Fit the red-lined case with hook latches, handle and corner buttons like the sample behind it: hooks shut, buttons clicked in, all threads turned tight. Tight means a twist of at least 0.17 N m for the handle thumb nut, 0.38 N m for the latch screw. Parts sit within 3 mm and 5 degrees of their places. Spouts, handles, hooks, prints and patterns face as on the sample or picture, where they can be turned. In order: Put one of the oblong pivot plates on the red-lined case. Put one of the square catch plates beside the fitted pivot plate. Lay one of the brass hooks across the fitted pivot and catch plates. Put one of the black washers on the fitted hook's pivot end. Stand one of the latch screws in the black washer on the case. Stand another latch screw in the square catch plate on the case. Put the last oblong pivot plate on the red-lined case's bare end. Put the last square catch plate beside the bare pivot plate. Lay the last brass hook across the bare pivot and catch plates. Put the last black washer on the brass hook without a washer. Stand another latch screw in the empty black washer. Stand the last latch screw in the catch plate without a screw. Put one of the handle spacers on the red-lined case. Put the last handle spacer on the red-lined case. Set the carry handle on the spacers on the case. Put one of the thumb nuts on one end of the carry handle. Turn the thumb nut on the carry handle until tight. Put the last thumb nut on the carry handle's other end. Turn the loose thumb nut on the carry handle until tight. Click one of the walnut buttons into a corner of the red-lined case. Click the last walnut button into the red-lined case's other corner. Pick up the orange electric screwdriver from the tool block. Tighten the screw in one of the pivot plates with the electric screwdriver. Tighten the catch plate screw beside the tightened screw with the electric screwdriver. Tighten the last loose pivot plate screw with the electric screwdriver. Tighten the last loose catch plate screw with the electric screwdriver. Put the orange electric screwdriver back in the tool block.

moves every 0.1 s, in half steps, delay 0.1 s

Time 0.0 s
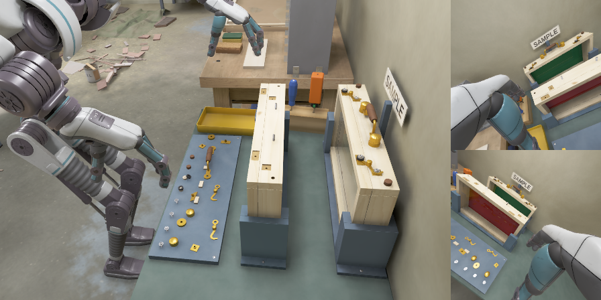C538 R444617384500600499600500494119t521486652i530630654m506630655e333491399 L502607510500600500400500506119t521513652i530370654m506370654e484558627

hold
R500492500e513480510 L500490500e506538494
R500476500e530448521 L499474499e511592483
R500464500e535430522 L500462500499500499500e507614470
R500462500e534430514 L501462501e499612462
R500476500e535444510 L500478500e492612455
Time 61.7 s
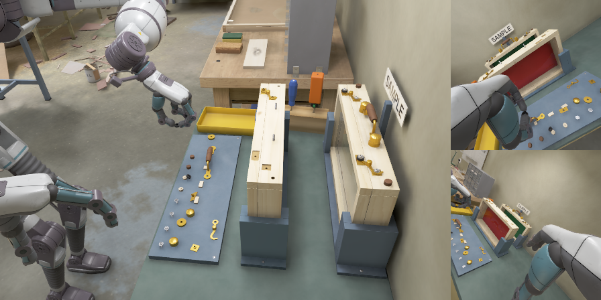C538 R429609340528595510590470532119t521486652i530630654m506630655e281555321 L457641472500600499401500515002t525458633i527427636m509444579e429573593

L525420560e471454559
L539426557e471458551
L562442549e477468537
L580460539e484480524
L595482528e494494508
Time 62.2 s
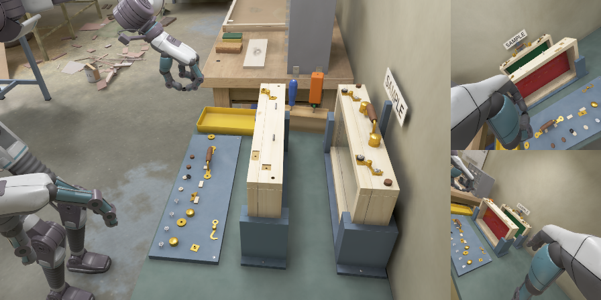C538 R429608340528595510590470532119t521486652i530630654m506630655e281555321 L468622487500600500401500515002t525458633i527427636m509444579e423563606

L603496516e504500493
L603508511e510506485
L603506508e511506480
L603508508e514506475
L603510508e517506469
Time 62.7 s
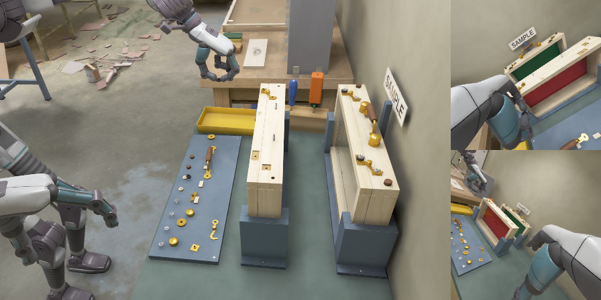C538 R429608340528596510590470532119t521486652i530630654m506630655e281555321 L498621492499600500401499515002t525458633i527427636m509444579e425564602

L603518508e517512469
L600518508500500497500e519512465
L582526506e516514468
L559528503
L533524502
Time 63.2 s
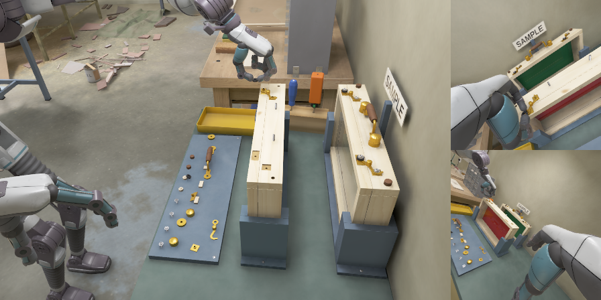C538 R430609340528596510590470532119t521486652i530630654m506630655e281555321 L520626494499600500401499515002t525458633i527427636m509444579e430567593

L513522502
L503516500
L500512497
hold
L500502500
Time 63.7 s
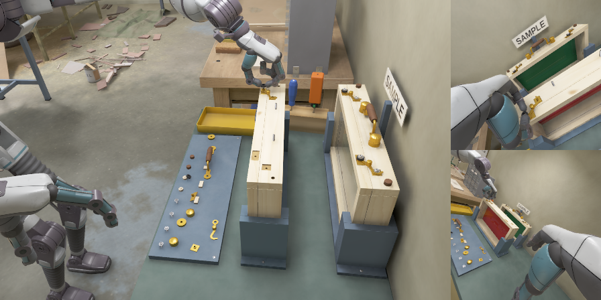C538 R429609340528596510590470532119t521486652i530630654m506630655e281555321 L523630494500600500401500515002t525458633i527427636m509444579e430569592

hold
hold
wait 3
L501502499
L501504499
L500506500
